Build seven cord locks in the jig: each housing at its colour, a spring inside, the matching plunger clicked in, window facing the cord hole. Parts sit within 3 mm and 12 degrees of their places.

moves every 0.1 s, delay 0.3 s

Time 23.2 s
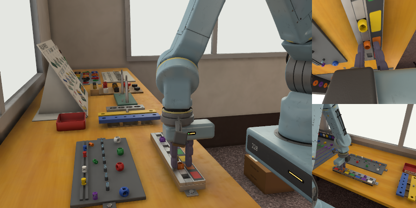C514 R508575407500600499598500521021e547453413

R462496502500487500500
R458498503500487500500
R459499503500487500500
R461501502500487500500
R466504502500487500500
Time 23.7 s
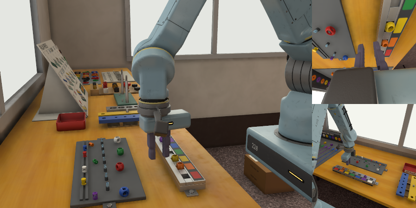C514 R494572408500600499592500538021e543455417

R475506502500489501500
R484506501500491501500
R492504500500494501500
R498501500500498500500
R500500500
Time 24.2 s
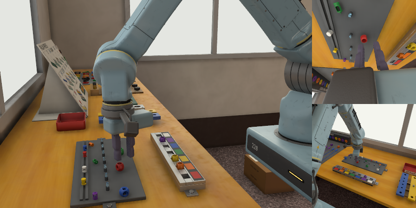C514 R475573409500600500580500560021e530464420

hold
R500501500
R500505500
R500509500
R500510500
R500508500
